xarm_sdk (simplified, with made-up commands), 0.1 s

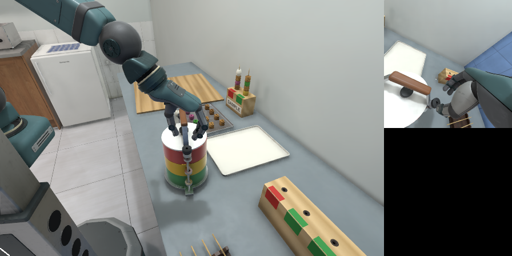R -75 -552 1088, 0 1 -100, -26 -97 -1, 33, tips 15 23 125, 24 71 125, 7 71 125. Base. Camera -468 -543 1382, 81 -5 -58, -8 -100 -2
arm.set_servo_cartesian([-75.1, -552.3, 1087.6, -179.6, 0.1, -15.2])
arm.set_gripper_position(294)
arm.move_thumb(15.1, 22.5, 124.6)
arm.move_index(24.0, 70.5, 125.4)
arm.move_middle(6.6, 70.9, 125.3)
base.move(0.0, 0.0, 0.0)

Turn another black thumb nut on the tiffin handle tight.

arm.set_servo_cartesian([-82.6, -570.9, 1074.3, -179.9, 0.1, -15.2])
arm.set_gripper_position(291)
arm.move_thumb(15.2, 22.5, 124.7)
arm.move_index(24.1, 71.3, 125.5)
base.move(0.1, 0.0, 0.0)
